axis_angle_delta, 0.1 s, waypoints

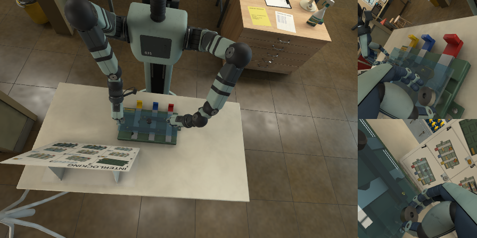R 427 -142 65, 0 -1 -100, 100 7 0, 21, tips 11 22 104, 20 55 105, 6 55 104, -9 36 47. L 429 137 67, 1 -1 -100, 29 96 -1, 38, tips 12 -14 105, 20 -65 106, 6 -65 105, -8 -34 55. Base. Camera 786 62 923, -41 10 -91, -5 99 13

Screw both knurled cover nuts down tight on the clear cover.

right position: 0.1 0.2 0.0; rotation: 0.41 0.01 -0.91 0.4; gripper: 2.2; thumb: -0.1 -0.1 0.0; index: 0.0 0.1 0.0; middle: 0.0 0.0 0.0; ring: 0.0 -0.1 0.0
left position: 0.0 0.1 0.0; gripper: 3.9; thumb: 0.0 0.0 0.0; index: 0.0 -0.1 0.0; middle: 0.0 0.0 0.0; ring: -0.1 0.0 0.0
base: 0.0 0.0 0.0
